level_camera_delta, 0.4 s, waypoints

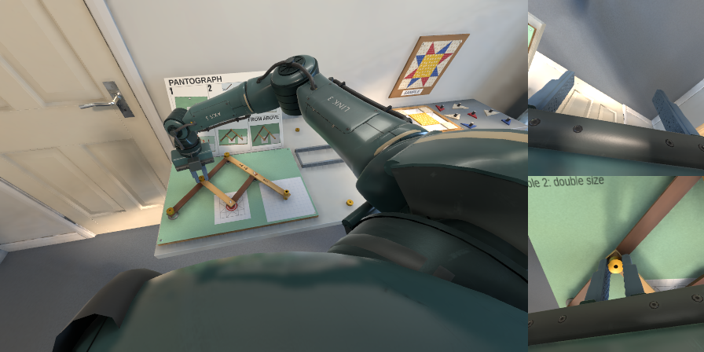R -212 470 405, 0 100 0, 93 0 37, 18. L -531 194 24, 0 100 0, -82 0 -57, 110. Base. Head -35 49. Camera 524, 0 75 66, 100 0 0

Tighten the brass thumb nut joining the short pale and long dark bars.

R500500500500606499482 L500501500500500500500 B499500500
